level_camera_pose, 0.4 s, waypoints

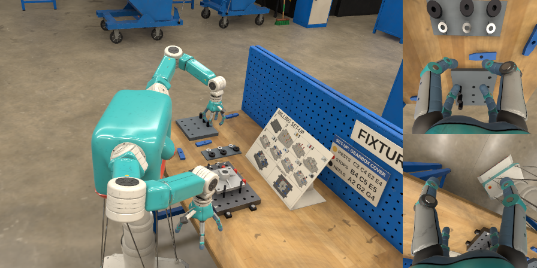R 50 913 865, -1 100 0, -12 0 99, 126, tips 0 -73 123, 72 0 123, 0 72 123, -72 0 123. L 123 943 1647, 0 100 0, -34 0 -94, 61, tips 0 37 123, 37 0 123, 0 -37 123, -37 0 123. Base. Camera 1079, 3 53 85, 100 -6 0
R512728466499600500488500599126t500500500i500500500m500500500r500500500 L531736662500600500466500406061t500500500i500500500m500500500r500500500 B500500500

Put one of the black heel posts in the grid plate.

L527742690500600500466500406043t500490500i490500500m500510500r510500500
